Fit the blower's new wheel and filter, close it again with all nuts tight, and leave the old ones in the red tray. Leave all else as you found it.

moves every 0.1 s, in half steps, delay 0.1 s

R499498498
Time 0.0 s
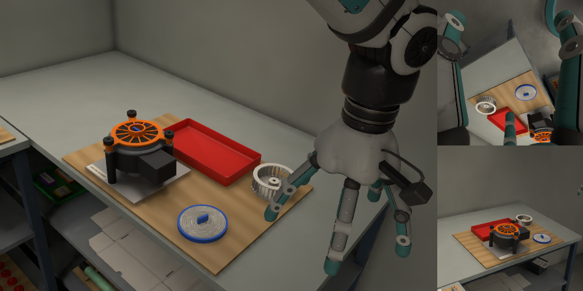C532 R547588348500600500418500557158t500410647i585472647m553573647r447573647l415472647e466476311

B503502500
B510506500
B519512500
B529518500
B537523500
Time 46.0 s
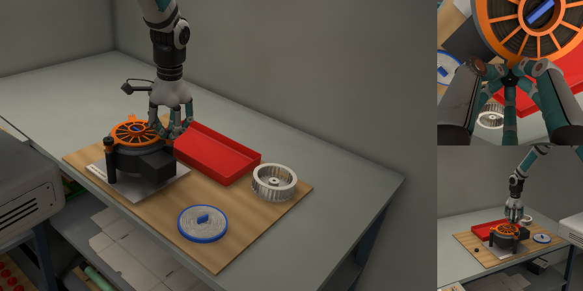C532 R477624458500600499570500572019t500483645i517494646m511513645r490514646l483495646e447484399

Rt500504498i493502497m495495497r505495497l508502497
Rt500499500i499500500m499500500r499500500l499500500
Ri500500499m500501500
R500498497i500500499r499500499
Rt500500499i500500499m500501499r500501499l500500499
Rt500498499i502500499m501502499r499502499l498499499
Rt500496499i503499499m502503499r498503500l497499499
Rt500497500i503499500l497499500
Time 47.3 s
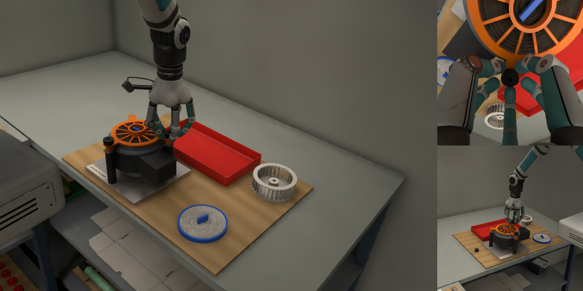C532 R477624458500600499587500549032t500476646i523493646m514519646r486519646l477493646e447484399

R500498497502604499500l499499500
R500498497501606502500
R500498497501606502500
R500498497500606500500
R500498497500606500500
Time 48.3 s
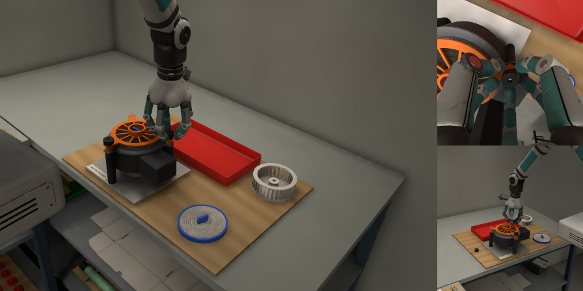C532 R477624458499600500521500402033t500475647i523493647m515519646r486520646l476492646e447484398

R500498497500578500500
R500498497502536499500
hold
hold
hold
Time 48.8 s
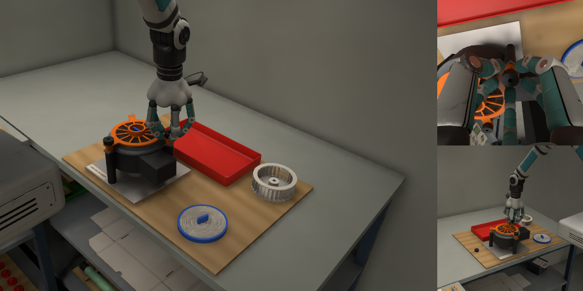C532 R477624458500600500475500403033t500475647i523493647m515519646r486520646l476492646e447484398

R500498497500498500500t500504500i496501500m498498500r502497500l503501500
Rt500505500i495501500m497497500l504502500
Rt500505500i495501500r503496500l504502500
R500498497500496500500t500505500i495502500m497497500r503496500l505502500
R500498497500482500500t500504500m498497500r503496500l505501500
R500498497500466500500t500501500i499500500m500499500r500499500l502501500
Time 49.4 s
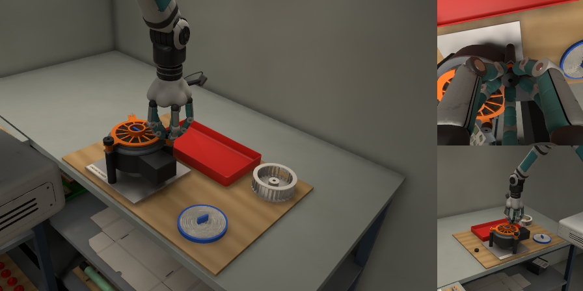C532 R477624458500600500477500403024t500481647i518494647m512517646r488516647l481494647e447484398

R500498497500436500500t500505497i493502496m497494497r504495496l506502496
R500498497500408500500t500509494i486503492m493489493r509490492l512505492
R500498497500396500500t500511494i484504491m491488492r510488491l514506491
R500496497500394500500t500511494i483504490m491487491r511487491l515506491
R500496497500394500500
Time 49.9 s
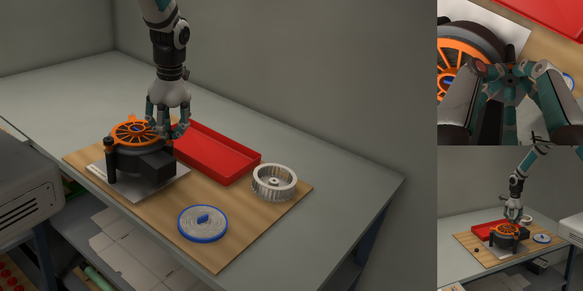C532 R477624458500600500550500413020t500483646i517495646m511515646r489514646l483494646e447484399

R500496497500394500500m491488492l514506492
R500496497500394500500i484503491l514507492
R500496497500392500500
R502496499500392500500
R502496499500394500500
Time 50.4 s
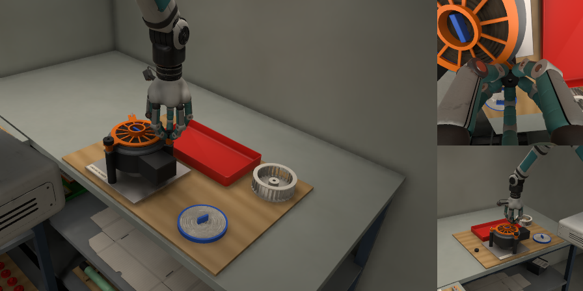C532 R476624458500600500599500485019t500483646i517495646m511515646r489514646l483494646e447484399

R502496499500394500500
R502496499500394500500
R502496499500394500500
R502496499500394500500
R502496499500392500500
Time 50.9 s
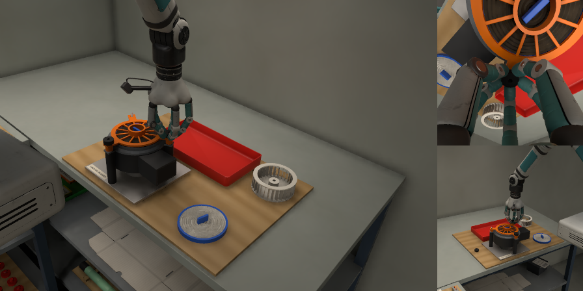C532 R476624458500600500567500574019t500483646i517495646m511515646r489514646l483494646e447484399

R502496499500392500500
R502496499500394500500i483502491m490489492r511488491l513508492
R502496499500394500500
R502496499500394500500
R500496500500394500500
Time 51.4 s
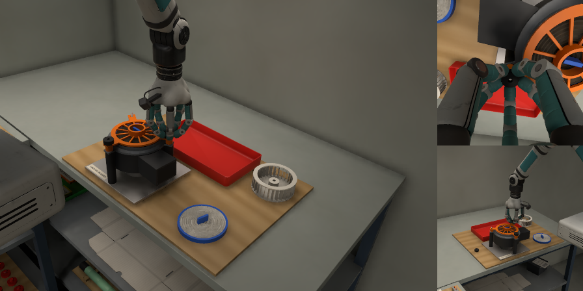C532 R477624458500600500464500593019t500483646i517495646m511515646r490514646l483494646e447484399

R500496500500394500500
R500496500500394500500
R500496500500392500500
R499496498501392502500
R499496498501394502500
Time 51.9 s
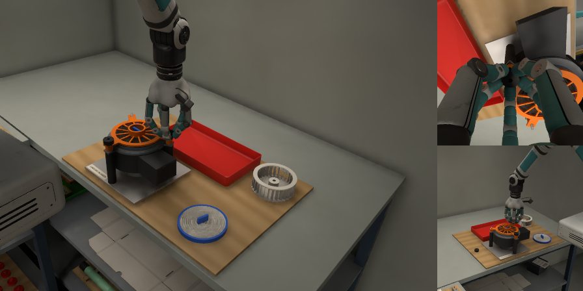C532 R477624458500600499402500521019t500483646i517495646m511514646r490514646l483494646e447484399

R500496497500394500500
R499496498502394499500
R499496498500394500500
R500496497500414500500
R500496497500454500500m489490492
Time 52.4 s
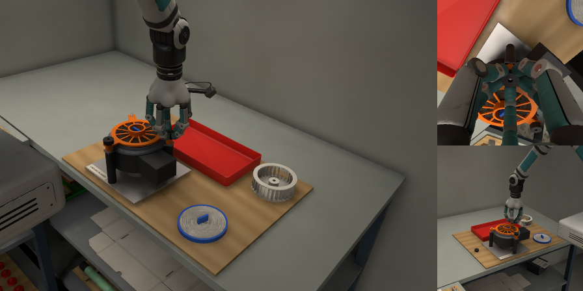C532 R477624458500600500428500431019t500483646i517495646m511515646r490515646l483495646e447484399

hold
hold
Rt500508496i486502493m491492494r509490494l511506494
Rt500503499i495501498m496497498r503496498l504502498
R500496497501502502500t500499500i501500500m501500500r500500499l499500500
R500496497501510502500r500500499
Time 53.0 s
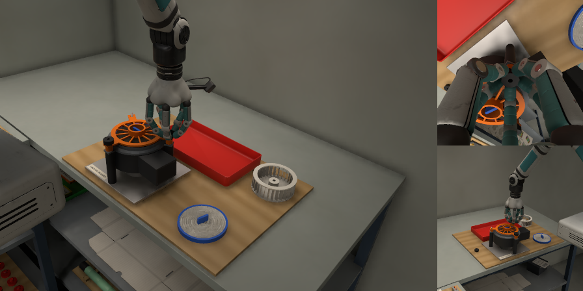C532 R477624458500600500437500423020t500483646i517495647m511515646r489515646l483494646e447484398

R500496497500544500500t500499499m500500499r500500499
R500498497500582500500i500500499m500501499r500500499l499500499
R500498497500600500500t500498500i502499500m500502500r498502500l498499500
R500498497500604500500t500495500i506498499m502505500r496504500l496498500
R500498497500604500500i506498500m502504501l496498501
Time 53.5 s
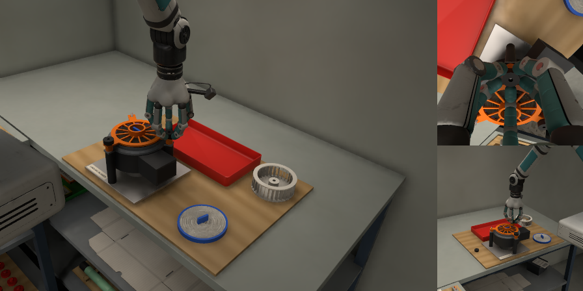C532 R477624458500600500404500473026t500480646i520493647m513517646r488517646l480494646e447484398

R500498497500604500500i504499500
R500498497500604500500r499501501
R500498497500604500500l499500500
R499498496500606500500i499500500
R500498497500606500500
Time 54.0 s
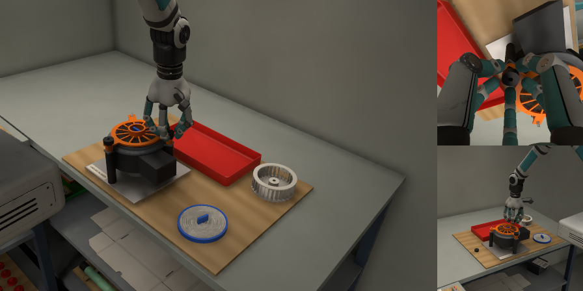C532 R477624458500600500424500565034t500476646i524492646m515520647r485521647l477492646e447484398

R500498497500604500500
R500498497500604500500
R500498497500604500500
R500498497500604500500
R500498497500604500500
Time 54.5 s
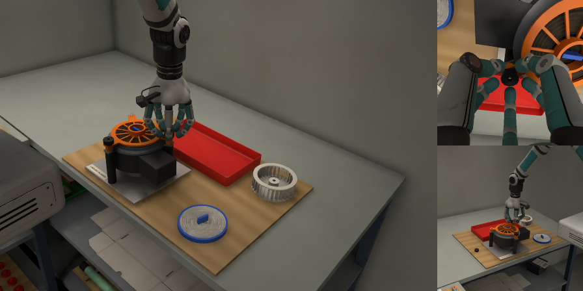C532 R477624458500600499502501600034t500476646i523492646m515520647r485521647l477492646e447484398

R500498497502604499500
R500498497502604499500
R500498497500604500500
R500498497501604502500
R500498497501604502500
